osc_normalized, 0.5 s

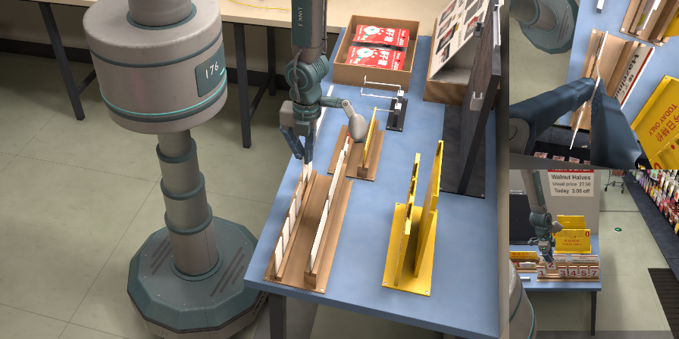R 447 -68 150, 1 0 -100, 99 14 1, 2. Base. Camera 807 -1028 1044, -34 65 -67, 90 43 -4

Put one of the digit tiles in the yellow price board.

[0.440, 0.019, 0.507, 0.000, 0.000, 0.000, 1.00, 0.000, 0.000, 0.000]
